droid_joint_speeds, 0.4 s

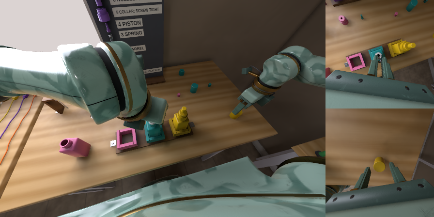R joints 79 95 -77 131 -124 100 -9, 331 -411 61, 0 0 -100, 25 -97 0, 53. L joints 101 11 -77 133 119 -121 -50, 330 -25 169, 32 -20 -93, -52 -86 1, 12. Torso joints 282. Base. Camera 159 -18 446, 55 -14 -82, -25 -97 0

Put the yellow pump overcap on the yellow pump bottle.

[-0.12, -0.04, -0.11, -0.03, -0.05, -0.23, 0.12, 0.51, -0.08, 0.01, -0.02, -0.04, -0.09, 0.00, -0.08, 0.92, 0.000, 0.000, 0.000, 0.000]
